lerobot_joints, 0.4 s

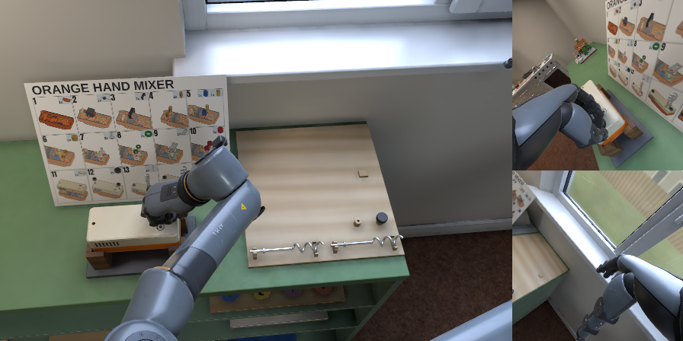R joints 24 90 27 107 -89 104 -157, 422 -332 404, 0 0 -100, 100 0 0, 96, tips 17 -13 122, 29 106 123, 6 107 125, -18 107 121. L joints 107 84 -115 122 69 -84 125, 559 334 155, 0 -1 -100, -42 -91 0, 20, tips 17 -27 124, 25 -64 125, 6 -64 125, -13 -41 67. Torso joints 603. Camera 104 381 1011, 48 -24 -84, -41 -91 4
{"right_j1.pos": 24.5, "right_j2.pos": 90.1, "right_j3.pos": 27.0, "right_j4.pos": 106.8, "right_j5.pos": -89.0, "right_j6.pos": 103.9, "right_j7.pos": -156.6, "right_grip.pos": 100, "right_thumb_x.pos": 16.9, "right_thumb_y.pos": -12.7, "right_thumb_z.pos": 121.9, "right_index_x.pos": 29.1, "right_index_y.pos": 106.0, "right_index_z.pos": 123.5, "right_middle_x.pos": 5.6, "right_middle_y.pos": 107.0, "right_middle_z.pos": 124.6, "right_ring_x.pos": -18.0, "right_ring_y.pos": 106.8, "right_ring_z.pos": 121.1, "left_j1.pos": 107.3, "left_j2.pos": 83.6, "left_j3.pos": -114.5, "left_j4.pos": 121.9, "left_j5.pos": 69.2, "left_j6.pos": -84.1, "left_j7.pos": 124.7, "left_grip.pos": 21, "left_thumb_x.pos": 17.2, "left_thumb_y.pos": -27.5, "left_thumb_z.pos": 123.6, "left_index_x.pos": 25.1, "left_index_y.pos": -64.3, "left_index_z.pos": 124.6, "left_middle_x.pos": 5.6, "left_middle_y.pos": -63.9, "left_middle_z.pos": 124.6, "left_ring_x.pos": -13.1, "left_ring_y.pos": -40.5, "left_ring_z.pos": 66.7, "t1.pos": 602.6}

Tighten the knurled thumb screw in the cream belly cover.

{"right_j1.pos": 24.4, "right_j2.pos": 90.0, "right_j3.pos": 27.0, "right_j4.pos": 106.8, "right_j5.pos": -89.0, "right_j6.pos": 103.9, "right_j7.pos": -156.7, "right_grip.pos": 100, "right_thumb_x.pos": 16.8, "right_thumb_y.pos": -12.7, "right_thumb_z.pos": 121.9, "right_index_x.pos": 29.1, "right_index_y.pos": 105.9, "right_index_z.pos": 123.5, "right_middle_x.pos": 5.6, "right_middle_y.pos": 107.0, "right_middle_z.pos": 124.6, "right_ring_x.pos": -18.0, "right_ring_y.pos": 106.8, "right_ring_z.pos": 121.1, "left_j1.pos": 103.3, "left_j2.pos": 100.6, "left_j3.pos": -114.4, "left_j4.pos": 128.3, "left_j5.pos": 58.4, "left_j6.pos": -52.5, "left_j7.pos": 76.8, "left_grip.pos": 1, "left_thumb_x.pos": 18.4, "left_thumb_y.pos": -49.0, "left_thumb_z.pos": 116.9, "left_index_x.pos": 24.1, "left_index_y.pos": -55.0, "left_index_z.pos": 121.5, "left_middle_x.pos": 5.6, "left_middle_y.pos": -54.9, "left_middle_z.pos": 120.2, "left_ring_x.pos": -13.2, "left_ring_y.pos": -40.6, "left_ring_z.pos": 61.9, "t1.pos": 602.6}
